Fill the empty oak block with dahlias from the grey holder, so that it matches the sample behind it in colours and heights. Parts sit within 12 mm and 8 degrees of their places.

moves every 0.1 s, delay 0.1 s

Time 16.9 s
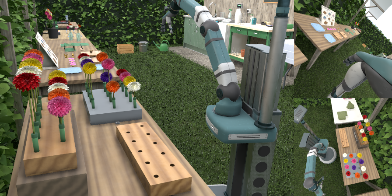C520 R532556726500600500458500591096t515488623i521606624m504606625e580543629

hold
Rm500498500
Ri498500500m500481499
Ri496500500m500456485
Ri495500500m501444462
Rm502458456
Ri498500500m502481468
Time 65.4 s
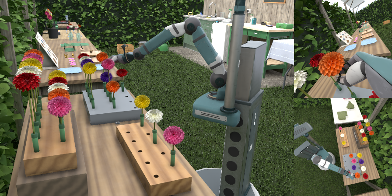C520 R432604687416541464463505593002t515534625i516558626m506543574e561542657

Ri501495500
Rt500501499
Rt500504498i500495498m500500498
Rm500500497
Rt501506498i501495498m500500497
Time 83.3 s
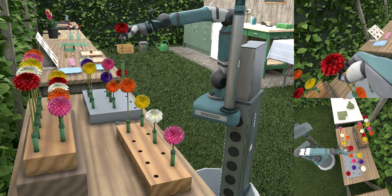C520 R468552605444541428423505563000t515540625i516555626m507544568e607529644

R485503429499488500500
R486503429499489500500
R487503428500489500500
R489503428500489501500
R492504428499490501500
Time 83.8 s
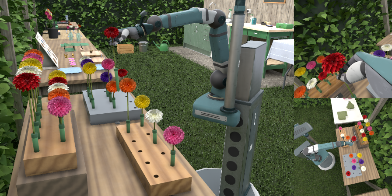C520 R460553568461541418411506545000t516540624i516555626m507544568e588531636

R498506429499490500500
R503507429499490500500
R511507430499490501500
R518509431499489501500
R525510434500489500500
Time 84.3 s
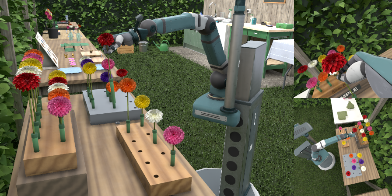C520 R460556531477541412404505528000t516540624i516555626m507544568e573538622

R530512437500490500500
R535513440499490500500
R538514443499490500500
R541516445500490500500
R542519447500490500500
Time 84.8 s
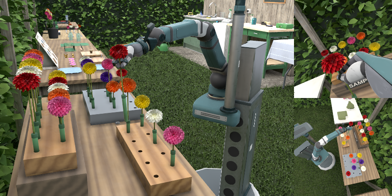C520 R477562498494541409401505509000t516540624i516555626m507544568e570544609

R541521449499490500500
R540524449499491500500
R536526452500492500500
R532527456500493500500
R524525465499494500500
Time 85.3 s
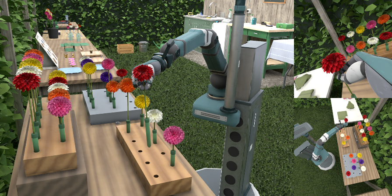C520 R498574471509541409400506492000t516540624i516555626m507544568e571552595

R517523474499496500500
R510518485
R506511493500499500500
R503505498
hold
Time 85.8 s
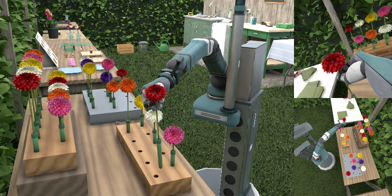C520 R506585458515540410401506486000t516540624i516555626m507544568e571559587

hold
hold
Rt500505499
hold
hold
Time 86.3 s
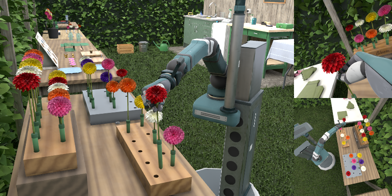C520 R506586458515541410401506486000t516540625i516555626m507544568e571559587

hold
hold
hold
hold
hold
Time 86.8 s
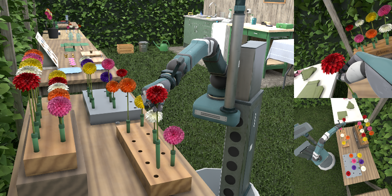C520 R506586458515541410401506486000t515540625i516555626m507544568e571559587

hold
hold
R499504498
R498509496
R497512494
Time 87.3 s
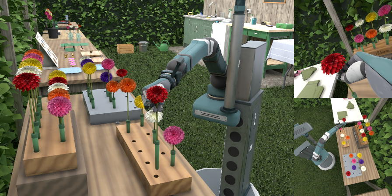C520 R506586458515540410401506486000t515540625i516555626m507544568e571560587

R497511495
R498510497
R499510500
R500506501
hold
